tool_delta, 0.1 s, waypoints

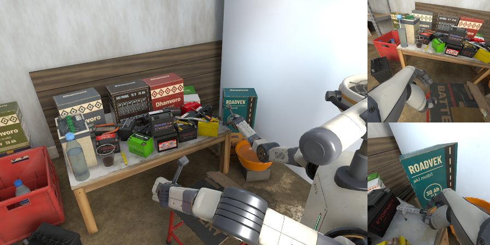R 232 759 1260, -52 66 55, 72 -2 70, 3, tips 20 34 125, 21 58 126, 7 45 63, -10 43 56, -22 42 51. L -49 646 629, 42 76 49, 81 -8 -58, 36, tips 14 -21 124, 24 -72 125, 6 -72 125, -10 -40 66, -22 -39 60. Camera 1107, -2 51 86, 100 3 0

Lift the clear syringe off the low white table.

R496497504503499498497t502521493i499480491m500499500r500499500l500500500 L501500499500500500501t500500500i500500500m499500500r500500500l500500500
